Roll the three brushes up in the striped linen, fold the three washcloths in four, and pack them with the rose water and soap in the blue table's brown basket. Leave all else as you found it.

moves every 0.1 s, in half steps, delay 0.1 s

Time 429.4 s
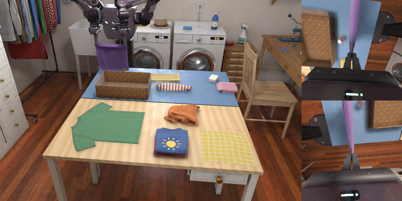C531 R397657713500600500489499401004e350576772 L451658707500600500510500599004e508576757

hold
hold
hold
hold
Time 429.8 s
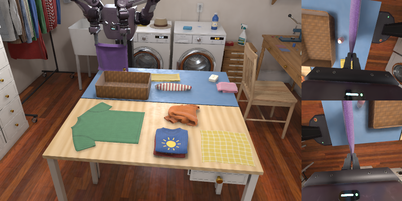C531 R398657713500600500489499401004e350576772 L451658707500600500510500599004e508576757

hold
R500500503 L498500501
R498500504
hold
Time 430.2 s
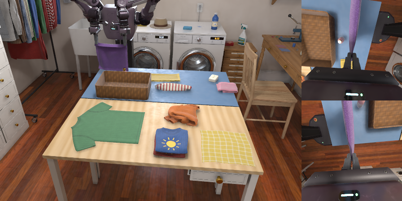C531 R398657713500600500489499401004e350576772 L451658707500600500510500599004e508576757

hold
hold
hold
L500498503
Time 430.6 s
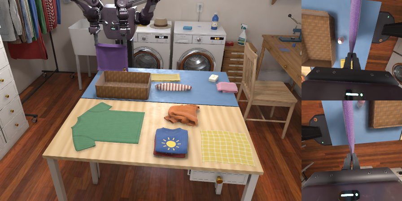C531 R397657713500600500489500401004e349576772 L451658707500600500510500599004e508576757

hold
hold
hold
hold
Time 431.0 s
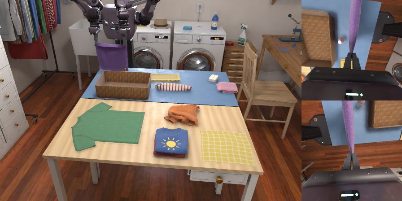C531 R397657713500600500489499401004e349576772 L451658707500600500510500599004e508576757

hold
hold
hold
hold
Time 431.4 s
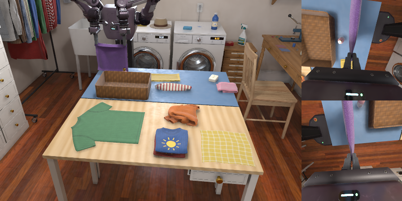C531 R397657713500600500489499401004e349576772 L451658707500600500510500599004e508576757

hold
hold
hold
hold
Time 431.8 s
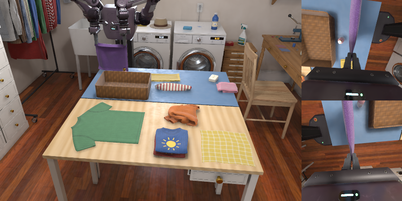C531 R397657713500600500489499401004e349576772 L451658707500600500510500599004e508576757

hold
hold
hold
hold
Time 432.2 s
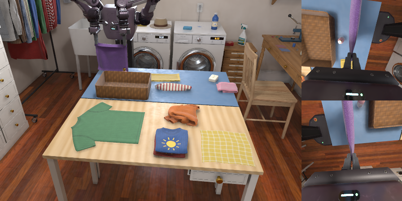C531 R397657713500600500489499401004e349576772 L451658707500600500510500599004e508576757

hold
hold
hold
hold
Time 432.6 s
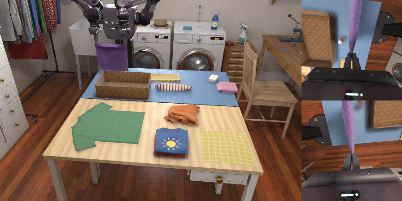C531 R397657713500600500489499401004e349576772 L451658707500600500510500599004e508576757

hold
hold
hold
hold
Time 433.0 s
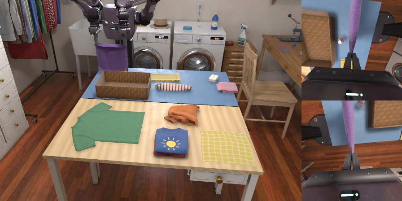C531 R397657713500600500489499401004e349576772 L451658707500600500510500599004e508576757

hold
hold
hold
hold
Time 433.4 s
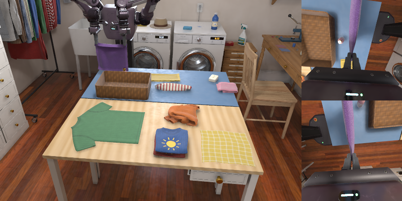C531 R397657713500600500489499401004e349576772 L451658707500600500510500599004e508576757

hold
hold
hold
hold
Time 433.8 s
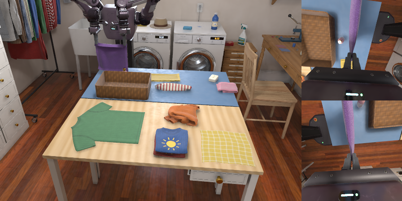C531 R397657713500600500489499401004e349576772 L451658707500600500510500599004e508576757

hold
hold
R502500499 L501500502498500501500
R511500491502498499500 L512500493
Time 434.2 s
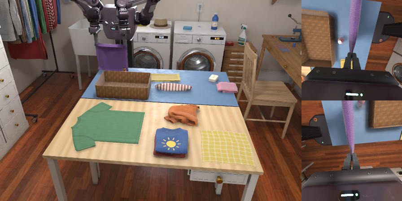C531 R397657713500600500489499401004e349576772 L451658707500600500510500599004e508576757

R522502486 L523500484
R527504482 L528504481
R527508482 L528506481
R524510482 L525506483
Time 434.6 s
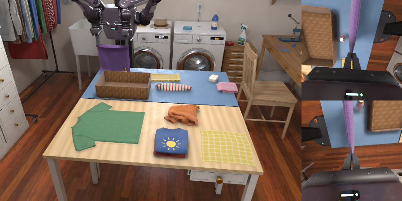C531 R402658709500600501490501401004e354577769 L456658703500600500510500599004e509577757

R522510483 L522506483
R522514483 L522512483
R522518483 L522518483
R517524489 L519522488
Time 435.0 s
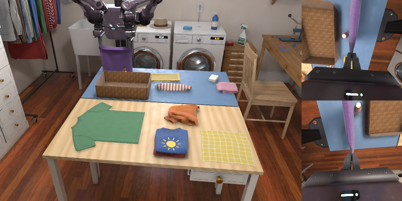C531 R407661704500600500490500401004e359579765 L461661699500600500511500599004e511578756

R512526499 L512524496
R505524514 L505526514
R501524527 L502526529
R500524536 L501524537
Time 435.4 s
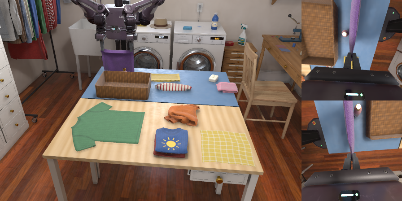C531 R410667705500600500490500401004e361581762 L463667699500600500510500599004e513581755

R501526537 L501524537e516506505
R501524534 L501524534
R503524533e487506500 L503522533500500500500
R503522536e487504500 L501522534
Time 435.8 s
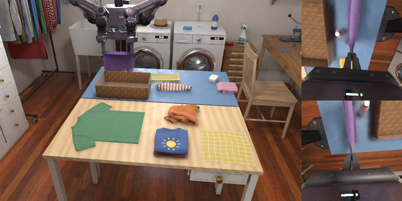C531 R410672711500600500490500401004e356584762 L464672706500600500510500599004e518582756

R501522537e486506498 L503522536
R503522536e488508497 L503522536
R503522536e490510497 L503522536
R501522534e490510497 L503522536
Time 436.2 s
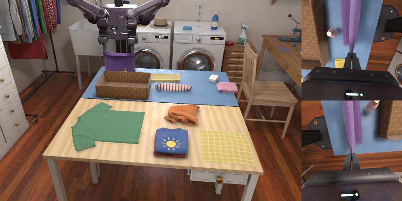C531 R411677719500600500490500401004e352584762 L465677713500600500511501599004e522584757

R501522534502500499500 L503522533
R503522533 L503522533
R502524532 L503522533e516520495
R502522532 L502522532e518528491
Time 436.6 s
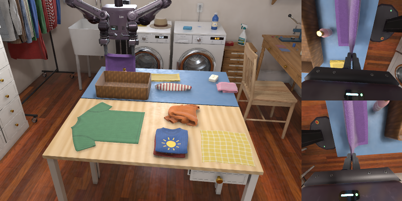C531 R412683726501600501490501401004e350587761 L465683721500600500511501599004e526586758

R502522532 L500522530e514524492
R500522530 L503522530e509514495
R500522530 L502520529
R502522529 L502520529
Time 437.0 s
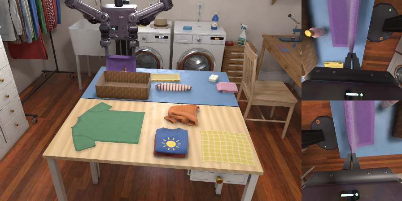C531 R412688733501600501490501401004e348589761 L466688727500600500511500599004e529591757

R502520529 L502522529
R502520529 L501522527
R501522527 L501520527
R501522527 L501520527e509520493
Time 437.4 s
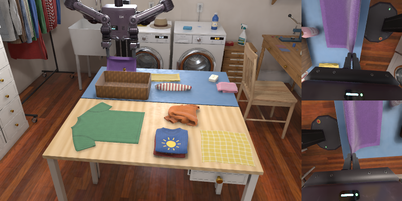C531 R413693738501600501490501401004e348591759 L467693733500600500511500599004e531593756

R501518524 L501518524e513528490
R499510516 L501510514
L501502507
hold
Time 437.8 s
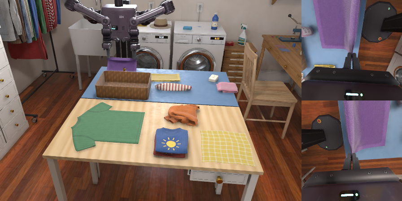C531 R413696742501600501490501401004e348593758 L467696737500600500510500599004e533597755

hold
hold
hold
R500500490 L500500490
R498502478498498501500 L498502478
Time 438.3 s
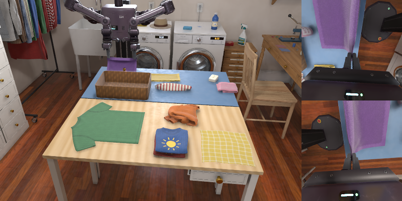C531 R413696742501600501490501401004e348593758 L467696737500600500511500599004e533597755

R496504472e512498496 L498504474500498500500
R498504471 L498504474
R498504471 L497504477500498500500
R496506472498498501500 L497506477
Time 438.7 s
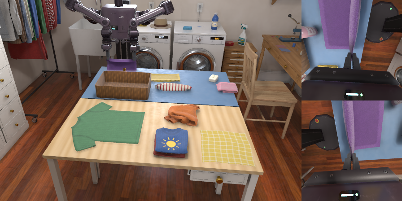C531 R413697736500600500490500400004e350593757 L467697731500600500510500600004e531598753

R498508471 L498508474499498498500
R497510470 L498510471
R497514470 L498514471500498500500
R497518470499498498500 L496518472500498500500
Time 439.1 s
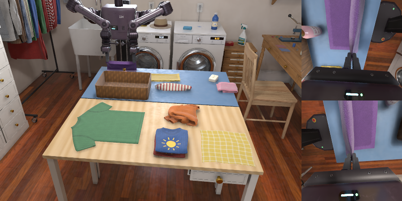C531 R413699729500600500491500400004e352594755 L466699725500600500509500600004e529599751

R497520470 L496520472
R497522470498498501500 L498520474498498501500
R498522471498498501500 L498520474e492528483
R499522473e517512489 L500522474500498500500e491530482
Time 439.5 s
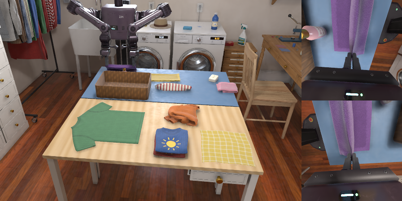C531 R412705721499600500493500400004e354598753 L466705718500600500508500600004e526601748

R499522473500498500500e517512489 L500522474
R498522474e516516488 L499522476499496498500
R497522477499498498500e514518489 L497522480
R498522481499498498500 L497524482
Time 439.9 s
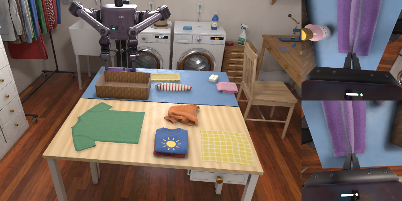C531 R412709716499600500493500400004e358600751 L466709712500600500506500600004e524606744

R499524486 L499522486
R499524488 L500522490
R498524491 L499524493
R498522494 L498524497
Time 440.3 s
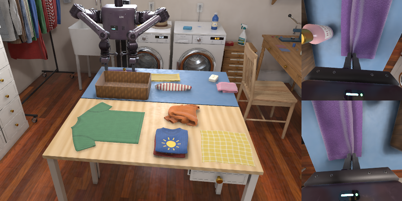C531 R412715712500600500494500400004e359604749 L466715709500600500506500600004e522609742

R497514500 L498514497
L500506500
hold
hold
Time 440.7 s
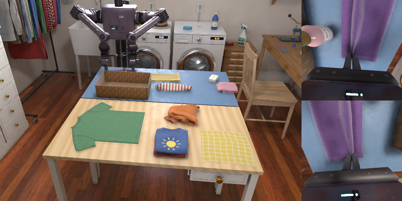C531 R411718711500600499494499400004e360606748 L465717708500600500506500600004e521611741

hold
hold
hold
R500496503 L500496503
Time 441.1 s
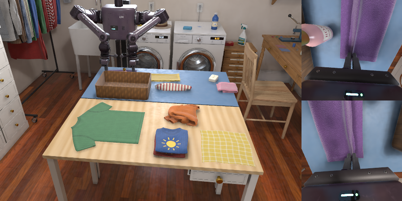C531 R411718711500600499494499400004e360606748 L465718708500600500506500600004e521611741

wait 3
R500498503500500500510 L498498504500500500510
R500498503500500500505 L500498503500500500505
hold
hold
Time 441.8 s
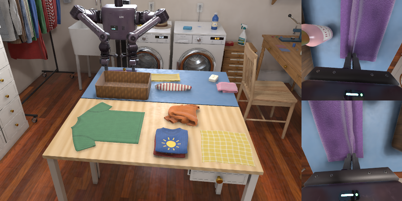C531 R412718711500600500494500400004e360606748 L466718708500600500506500600004e521611741

hold
hold
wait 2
R498500501500498500506 L498498501500500500506
R499500498 L499498498
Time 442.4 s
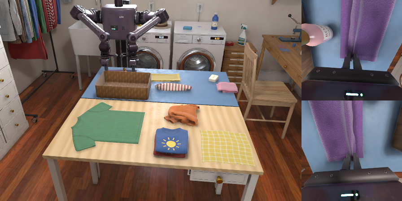C531 R412718711500600500494500400009e360606748 L466718708500600500506500600008e521611741

R499500496500500500511 L498500497500500500511
L498500497
R498498497500500500511 L499498496500500500507
R498498497 L499498496
